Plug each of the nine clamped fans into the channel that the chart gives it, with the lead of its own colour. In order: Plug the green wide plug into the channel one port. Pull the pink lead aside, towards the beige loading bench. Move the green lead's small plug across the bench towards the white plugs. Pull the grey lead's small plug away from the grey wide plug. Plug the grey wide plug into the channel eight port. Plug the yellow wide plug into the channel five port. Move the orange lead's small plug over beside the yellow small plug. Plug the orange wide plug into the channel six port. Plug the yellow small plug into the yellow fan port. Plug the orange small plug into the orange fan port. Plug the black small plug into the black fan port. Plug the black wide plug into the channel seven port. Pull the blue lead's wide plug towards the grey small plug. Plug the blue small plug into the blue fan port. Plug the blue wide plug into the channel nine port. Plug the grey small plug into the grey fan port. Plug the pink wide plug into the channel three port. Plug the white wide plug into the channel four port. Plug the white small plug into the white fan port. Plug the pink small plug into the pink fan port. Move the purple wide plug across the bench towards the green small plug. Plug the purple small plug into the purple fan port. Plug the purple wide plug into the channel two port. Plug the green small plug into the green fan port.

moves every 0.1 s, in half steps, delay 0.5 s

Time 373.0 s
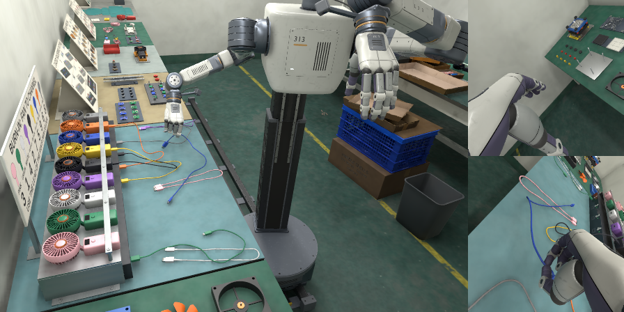C533 R453686570487599496525500403000t517543606i519556607m506544566r490542559l479541554e517611630 L573574421500600500496500600096t515512623i521394624m504394625r487393622l472396602e645554476

R515534500e500502500
R513528499e500502500
R509518500
hold
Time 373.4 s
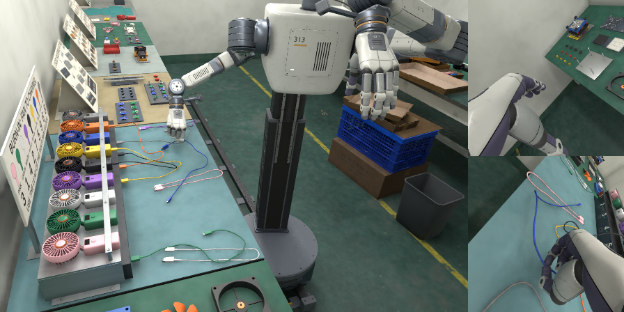C533 R455692571487599497525500403000t517543606i519556607m506544567r490541559l479541554e517611630 L573573421500600500496500600096t515512623i521394624m504394625r487393622l472396602e644554476

hold
hold
hold
hold
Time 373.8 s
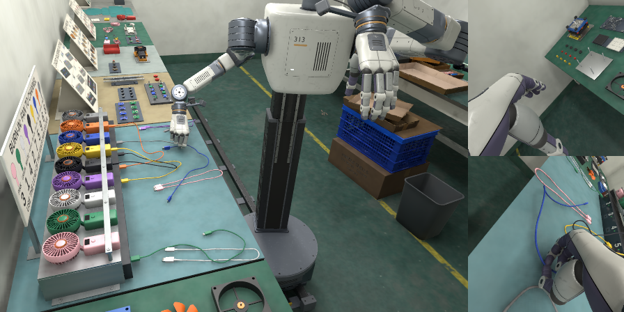C533 R458698571487599497525500403000t517543606i519556607m506544567r490541559l479541554e517612629 L573574421500600500496500600096t515512623i521394624m504394625r487393622l472396602e644554476

hold
hold
hold
hold
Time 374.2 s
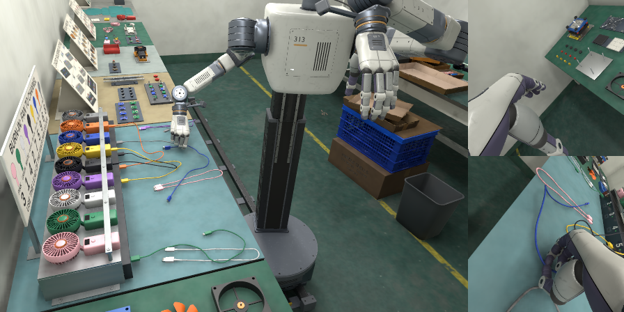C533 R458699571487599497525500403000t517543606i519556607m506544567r490541559l479541554e517612629 L573574421500600500496500600096t515512623i521394624m504394625r487393622l472396602e644554476

hold
hold
hold
hold
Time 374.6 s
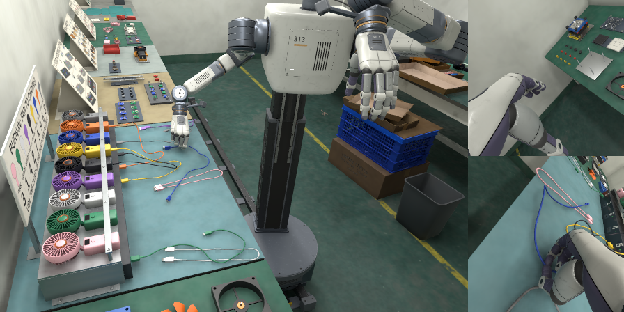C533 R458699571487599497525500403000t517543606i519556607m506544567r490541559l479541554e517612629 L573574421500600500496500600096t515512623i521394624m504394625r487393622l472396602e644554476

Rt500497500i499502500m500500502r500500502l500500502
Rt500488501i499509500r500499505l500499504
Rt500484500i498513500m500498505r500500504
Rt500486500r500501503l500500503
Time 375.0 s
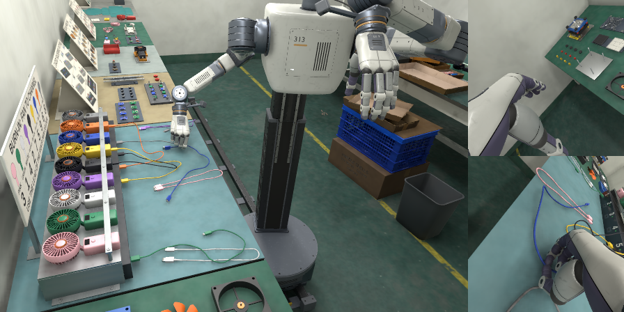C533 R458699571487599497525500403000t517543606i519556607m506544567r490541559l479541554e517612629 L573574421500600500496500600096t515512623i521394624m504394625r487393622l472396602e644554476

Rt500492500m500500505r500500502l500500502
Rt500496500
hold
Rr500499501
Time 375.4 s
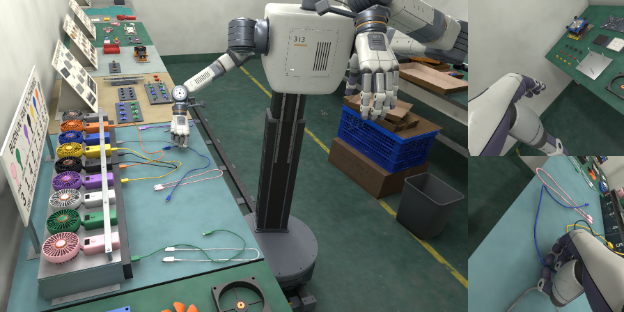C533 R458699571487599497525500403002t517536607i518561607m506544569r490541563l479540556e517612629 L573574421500600500496500600096t515512623i521394624m504394625r487393622l472396602e644554476

hold
hold
R499496502
R500488500
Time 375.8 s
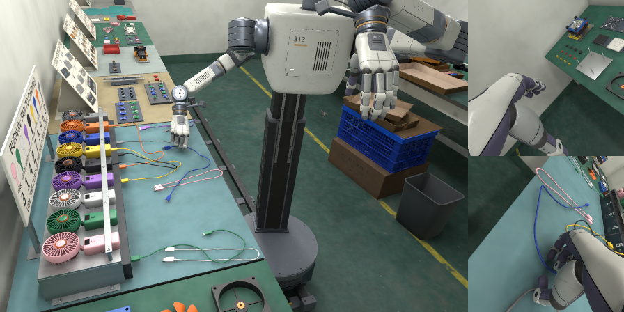C533 R458699571487599497525500403016t517525607i517569608m506543574r490541565l478540559e517612629 L573574421500600500496500600096t515512623i521394624m504394625r487393622l472396602e644554476

R498474499e513496501
R497460497499498502500e518500499
R491450490498494504500e513500499
R487446484498488506500e500500500
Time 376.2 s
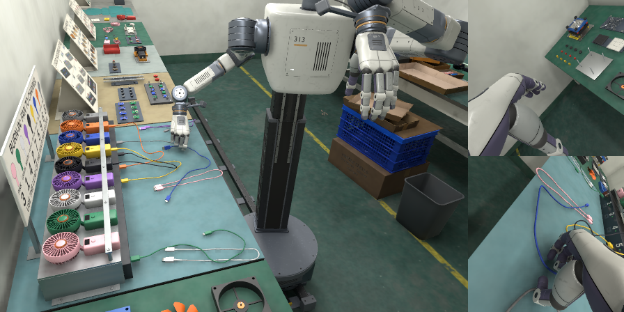C533 R458699571487599497525500403017t517524606i517569608m506544574r490540566l478540559e517612629 L573574421500600500496500600096t515512623i521394624m504394625r487393622l472396602e644554476

R482446477496480509500e488498502
R479448473495474511500e480500500
R478452475495476511500e476498500
R481460479496480509500e478498501
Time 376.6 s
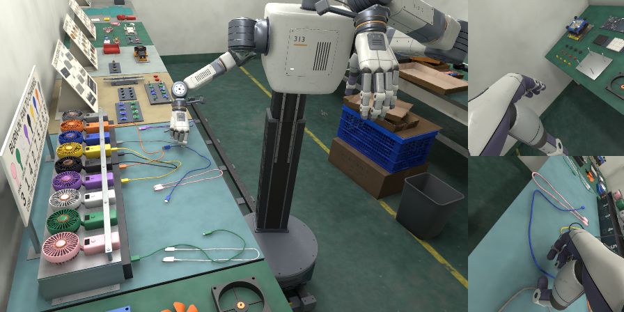C533 R458693570486599496526500403017t517524606i517569608m506544574r490540566l478540559e519611630 L573574421500600500496500600096t515512623i521394624m504394625r487393622l472396602e644554476

R489476486e485500500
hold
R498500499500500500500
hold
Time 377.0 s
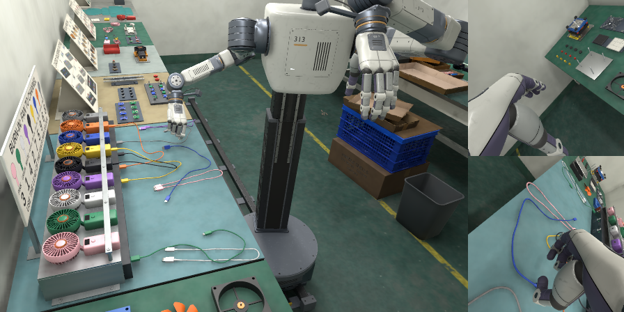C533 R454682565480598491540500409017t517524606i517569608m506544574r490540566l478540559e516611630 L573573421500600500496500600096t515512623i521394624m504394625r487393622l472396602e644554476

hold
hold
hold
hold
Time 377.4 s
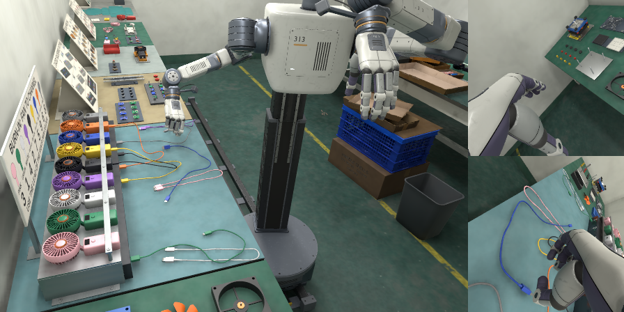C533 R452679564479597489545500411017t517524606i517569608m506544574r490540566l478540559e515611630 L573574421500600500496500600096t515512623i521394624m504394625r487393622l472396602e644554476

hold
hold
hold
hold
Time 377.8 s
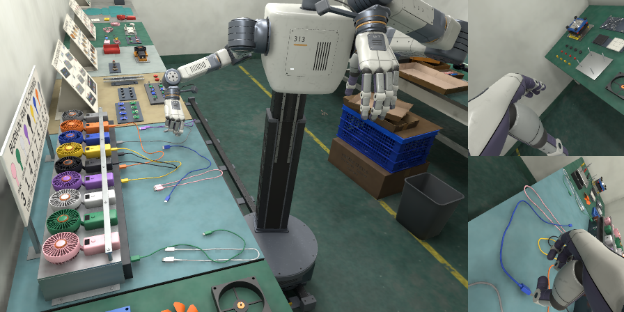C533 R452679564479597489545500411017t517524606i517569608m506544574r490540566l478540559e515611630 L573574421500600500496500600096t515512623i521394624m504394625r487393622l472396602e644554476

hold
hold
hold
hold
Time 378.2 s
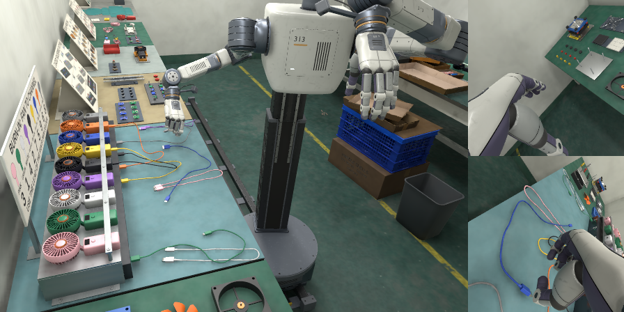C533 R452679564479597489545500411017t517524606i517569608m506544574r490540566l478540559e515611630 L573574421500600500496500600096t515512623i521394624m504394625r487393622l472396602e644554476

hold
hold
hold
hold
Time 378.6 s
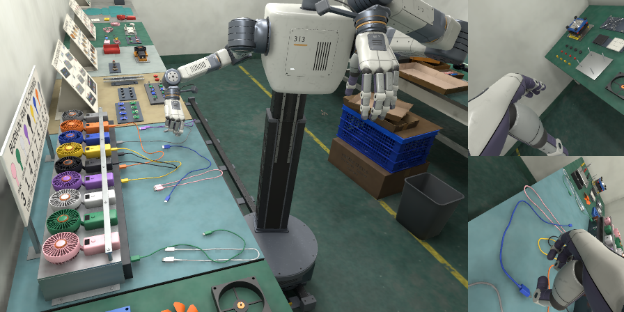C533 R452679564479597489545500411017t517524606i517569608m506544574r490540566l478540559e515611630 L573574421500600500496500600096t515512623i521394624m504394625r487393622l472396602e644554476

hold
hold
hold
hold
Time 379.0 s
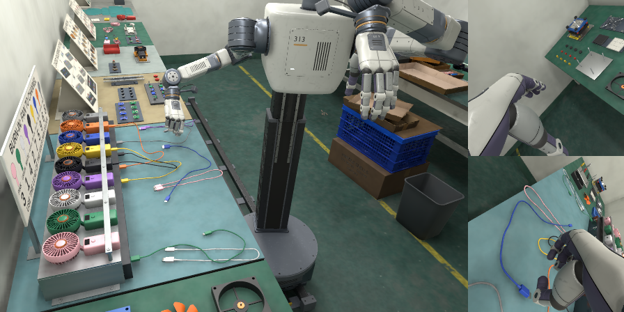C533 R452679564479597489545500411017t517524606i517569608m506544574r490540566l478540559e515611630 L573574421500600500496500600096t515512623i521394624m504394625r487393622l472396602e644554476

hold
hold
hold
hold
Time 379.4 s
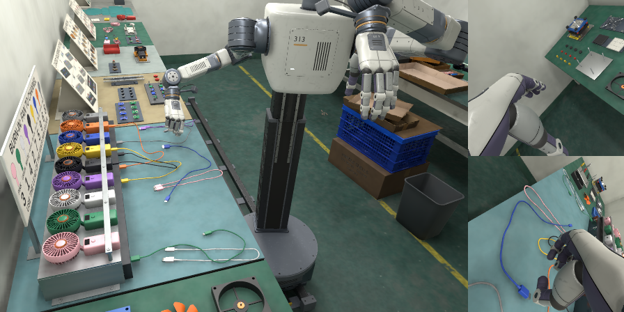C533 R452679564479597489545500411017t517524606i517569608m506544574r490540566l478540559e515611630 L573574421500600500496500600096t515512623i521394624m504394625r487393622l472396602e644554476

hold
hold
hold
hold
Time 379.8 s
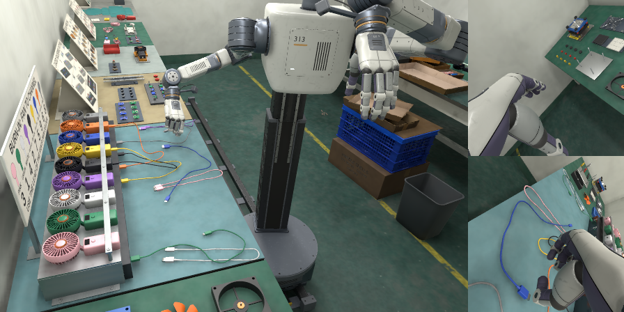C533 R452679564479597489545500411017t517524606i517569608m506544574r490540566l478540559e515611630 L573574421500600500496500600096t515512623i521394624m504394625r487393622l472396602e644554476

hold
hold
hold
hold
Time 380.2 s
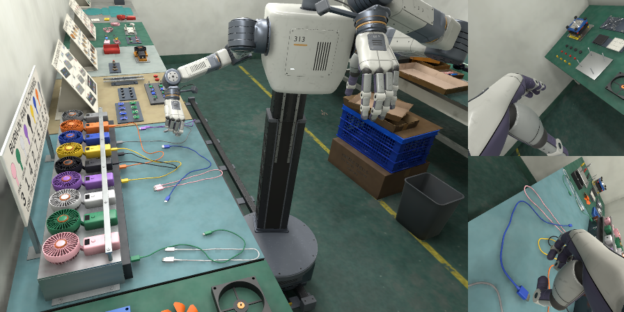C533 R452679564479597489545500411017t517524606i517569608m506544574r490540566l478540559e515611630 L573574421500600500496500600096t515512623i521394624m504394625r487393622l472396602e644554476

R504498476499492502500t500503500
R509494449497484503500t500503499i500497499m500500499r500500499e470504498
R514492419496476505500t500504500i500496500m499500500r499500500e463526486
R515492406496472505500t500501500i500498500m500500499e471558468
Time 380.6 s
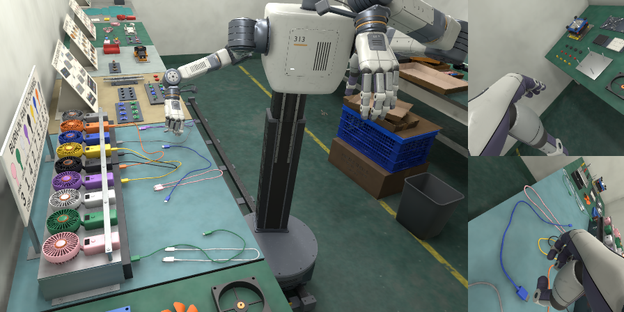C533 R452679564479597489545500411017t517524606i517569608m506544574r490540566l478540559e515611630 L573574421500600500496500600096t515512623i521394624m504394625r487393622l472396602e644554476

R515492395493470506500t500502500i500498500m500500501r500500501e465570456
R516492393493470506500t500500499m501500500r501500500
R516496393493470506500t500501500m500500501l501499501
R513500395493472506500t500501500i500498500m500500499l501499500
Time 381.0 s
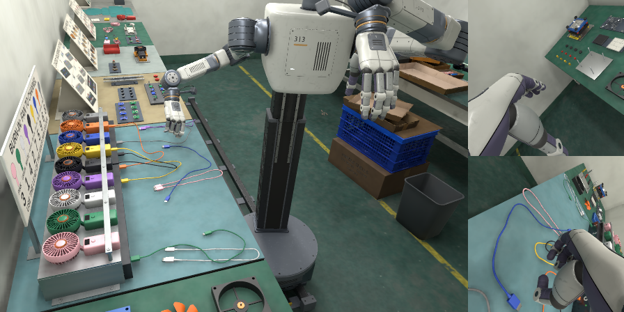C533 R453678558478597487550499414014t517526606i517568607m506544574r490540566l478540559e512611629 L573574421500600500496500600096t515512623i521394624m504394625r487393622l472396602e644554476

R509506395493472506500t500500501i500500501m499500500
R507510394496472505500t500501499i500498499
R505516393496472505500t501500500i500501500m500500501r499500500
R505516393494474504500i500501500
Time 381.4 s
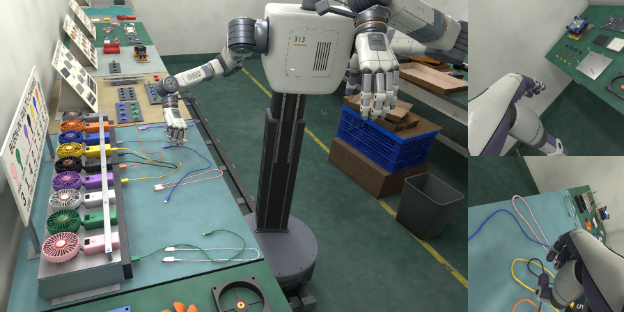C533 R456677538478595479566499425011t517528606i517566607m507543574r490540566l478540559e505622623 L573574421500600500496500600096t515512623i521394624m504394625r487393622l472396602e644554476

R504518395493476506500t500500501i500500501
R503516399493476506500e445534417
R503514414496480505500
R504510432497484503500
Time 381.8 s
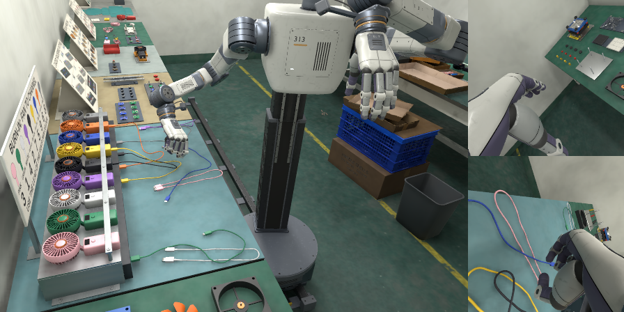C533 R458678517479594471579499439009t517529606i518564607m506543574r491540566l479539559e490629613 L573574421500600500496500600096t515512623i521394624m504394625r487393622l472396602e644554476

R502506461497490501500
hold
R500500500
hold
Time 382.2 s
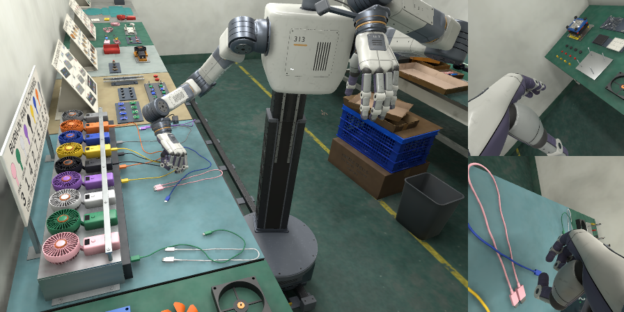C533 R459681497481592464588500453010t518529607i518565608m506543574r490540566l479539559e477635599 L573574421500600500496500600096t515512623i521394624m504394625r487393622l472396602e644554476

hold
R498524495500490500500
R493548491500478500500
R490568487500472500500
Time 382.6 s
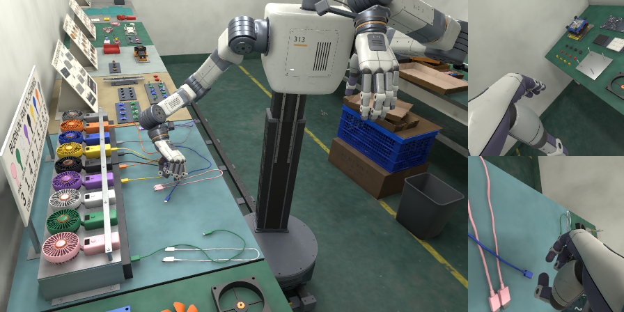C533 R459682490483591462591500458010t517529607i518565608m506543574r490540566l479539559e472638590 L573574420500600500496500600096t515512623i521394624m504394625r487393622l472396602e644554476

R490570489500474500500
R495562491500482500500
R496548494
R499528497
